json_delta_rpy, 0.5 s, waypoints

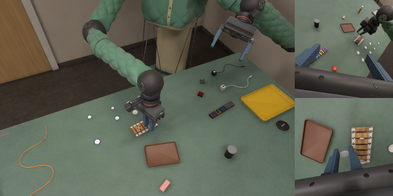R 903 257 62, 19 6 -98, -37 -92 -13, 23. L 578 442 266, 81 -14 -57, -1 -98 22, 110. Camera 1319 444 766, -59 -28 -76, -42 91 0

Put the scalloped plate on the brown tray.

{"right": {"position": {"x": 35.5, "y": 51.9, "z": -5.8}, "rotation": {"roll": -10.9, "pitch": -26.8, "yaw": 14.2}, "grip": 0.19}, "left": {"position": {"x": 0.0, "y": -0.2, "z": 0.1}, "rotation": {"roll": 0.1, "pitch": -0.1, "yaw": 0.0}}}
